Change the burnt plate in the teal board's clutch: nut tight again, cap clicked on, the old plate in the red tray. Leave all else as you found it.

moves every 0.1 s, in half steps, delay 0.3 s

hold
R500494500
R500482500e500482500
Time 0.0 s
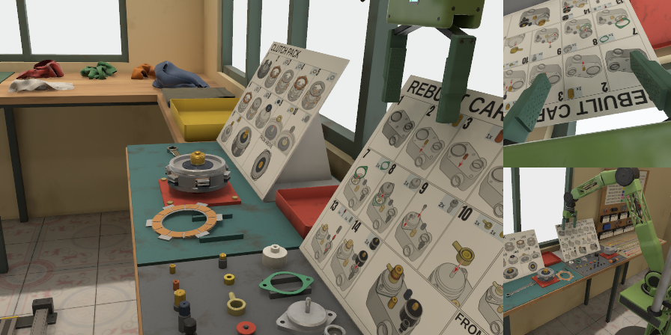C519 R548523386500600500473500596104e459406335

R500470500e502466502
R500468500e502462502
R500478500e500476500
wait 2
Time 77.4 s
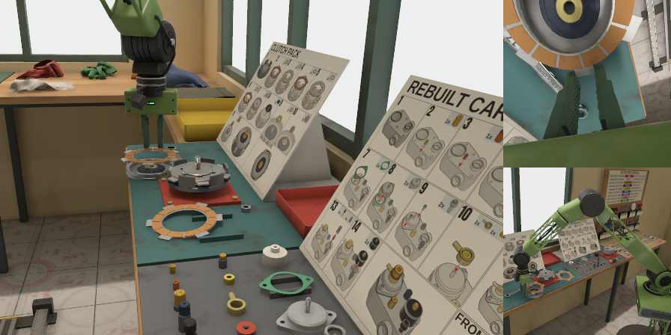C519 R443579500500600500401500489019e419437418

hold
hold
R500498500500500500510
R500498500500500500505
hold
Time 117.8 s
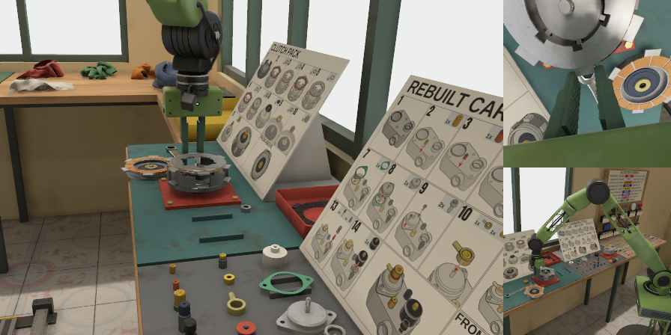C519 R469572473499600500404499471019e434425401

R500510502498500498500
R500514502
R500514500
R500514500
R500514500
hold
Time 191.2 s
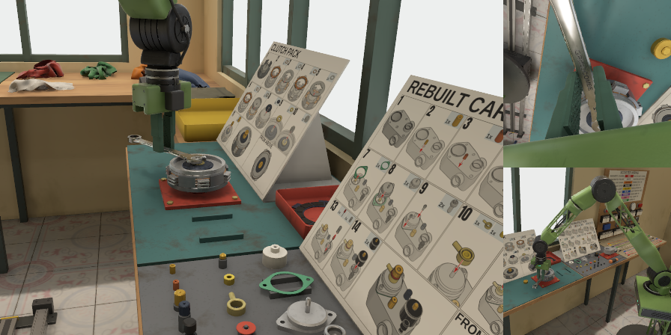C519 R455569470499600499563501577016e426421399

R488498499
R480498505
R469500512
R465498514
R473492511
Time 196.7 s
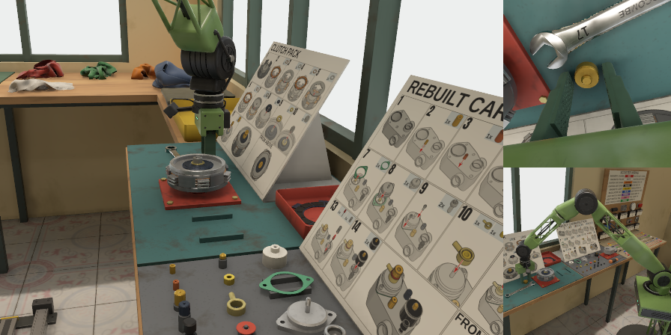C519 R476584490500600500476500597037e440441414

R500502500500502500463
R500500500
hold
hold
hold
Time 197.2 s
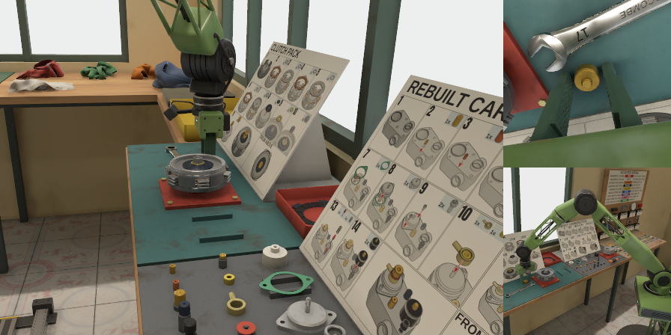C519 R476585490500600500477500597033e440441414

hold
hold
hold
R500490500
R500476498
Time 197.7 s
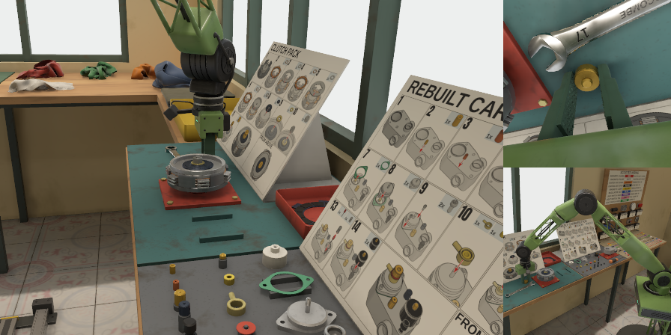C519 R475585490500600500477500597026e440441414

R499452490
R499436480
R498434462
R497442442
R494452420
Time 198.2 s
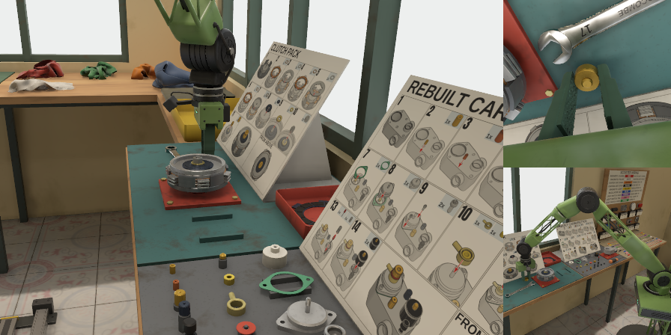C519 R475578488500600500477500597026e439438412

R493460408
R493468410
R496474418
R497486438
R498502458
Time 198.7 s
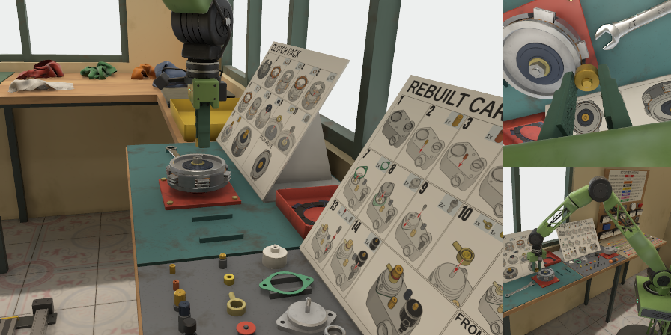C519 R474565469500600501477499597026e436423397

R499514480
R499518490
R500514498
hold
hold
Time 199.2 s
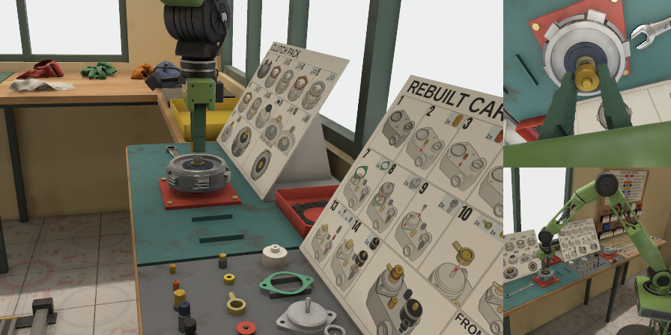C519 R474564457500600500477500597026e435416388

R500506500
R498512500500498500500
R498516500
R500516500
R500518500
R500518500
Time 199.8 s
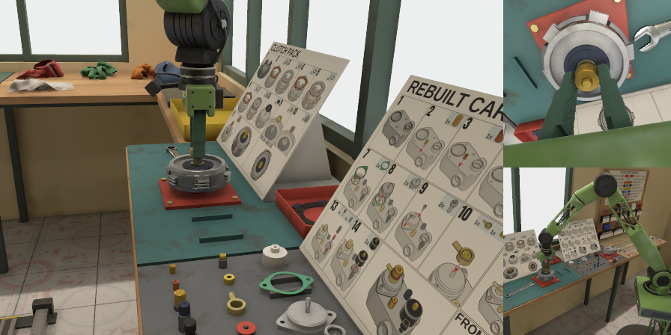C519 R474566457500600500477500597026e436417389

hold
hold
R498506500
R498502500
R498498500
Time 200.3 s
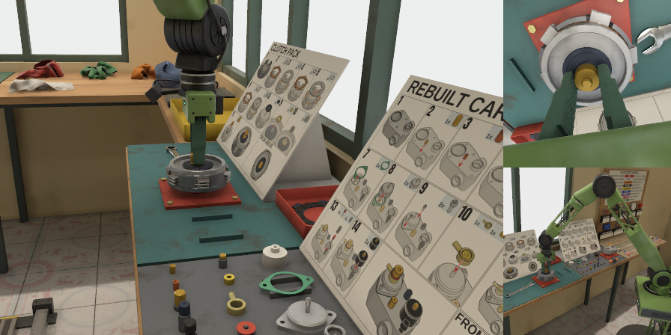C519 R474569457500600500476500597026e437418391

R498494500
R498492500
hold
hold
R498496500
R498500500500500500515
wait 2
R500500500
R500498500
R500490500
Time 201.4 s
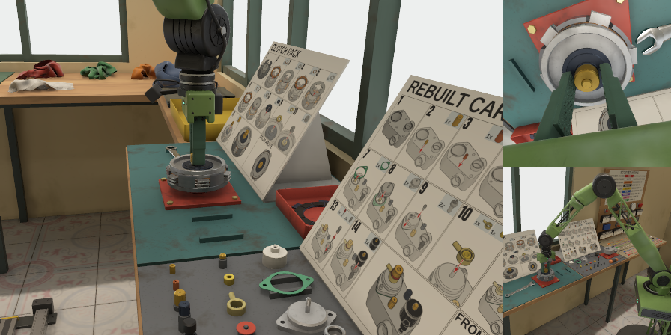C519 R473569457500600500476500597037e437418391

R500476500
R496454500
R490432499500500500540
R476416493500500500540
R463412490500500500540
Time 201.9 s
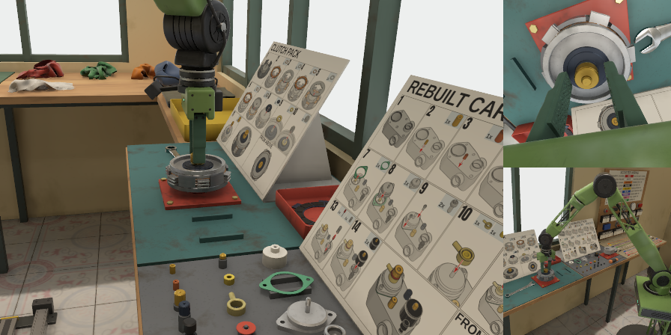C519 R473566457500600500476500597042e436417389

R455420488500500500540
R457434488500500500539
R470454492
R480472495
R492488498
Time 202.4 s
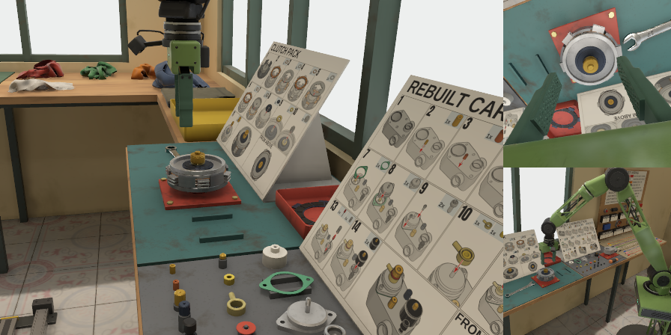C519 R466546455500600500476500597079e426406378

hold
R500500500
hold
hold
hold
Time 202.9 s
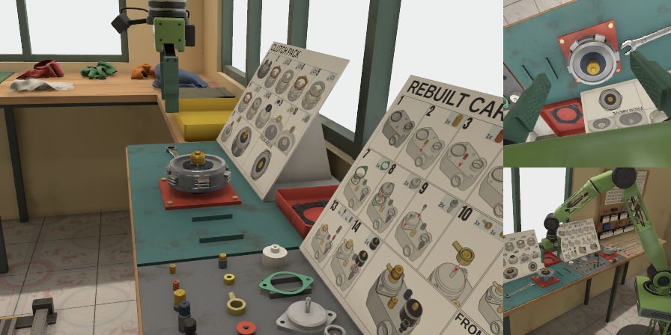C519 R462538453500600500476500597103e422402373

hold
hold
hold
hold
hold
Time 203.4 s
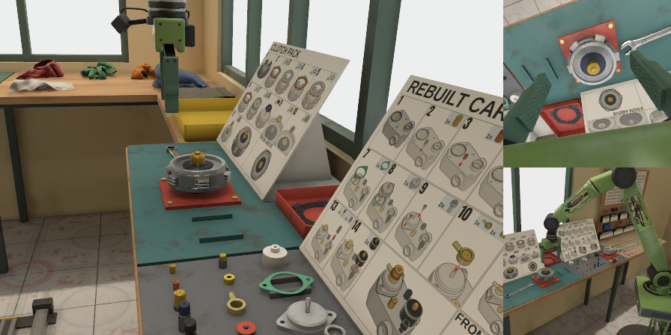C519 R461538453500600500476500597103e422402373

hold
hold
hold
hold
hold
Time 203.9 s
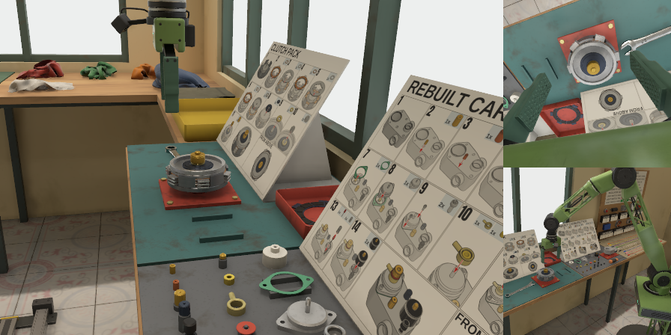C519 R461539453500600500476500597103e422402373

done
